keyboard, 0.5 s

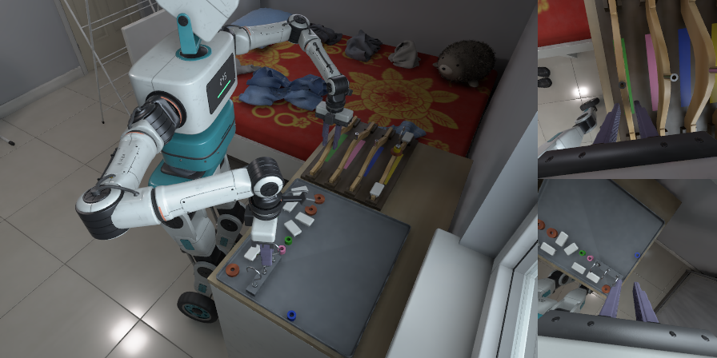R -15 744 496, 0 100 0, -11 0 -99, 26. L 225 919 1121, 0 100 0, 84 0 -54, 32. Base. Camera 1772, -1 70 71, 100 2 0

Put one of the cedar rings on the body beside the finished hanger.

L> a13 r34 s38
